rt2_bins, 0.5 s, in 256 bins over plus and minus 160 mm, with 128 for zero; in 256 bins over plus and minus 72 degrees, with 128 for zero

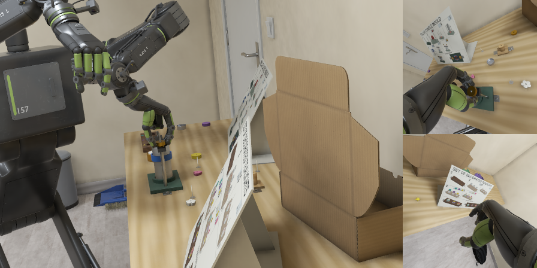R 583 -60 351, -1 -10 -99, 97 22 -3, 39, tips 15 10 125, 15 83 125, 6 44 74, -10 41 66, -22 39 59. L 409 200 142, 1 0 -100, 0 -100 0, 26, tips 15 -25 124, 24 -66 126, 6 -66 125, -10 -41 66, -22 -39 59. Base. Camera 1622 -568 525, -77 58 -25, 62 78 -10

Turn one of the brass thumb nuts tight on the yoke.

0 128 129 128 128 128 128 151 128 128 128 128 128 128 128 128 128 128 128 128 128 128 128 128 129 129 127 129 128 239 129 119 126 127 133 127 128 132 127 128 128 126 129 127 126 128 128 128
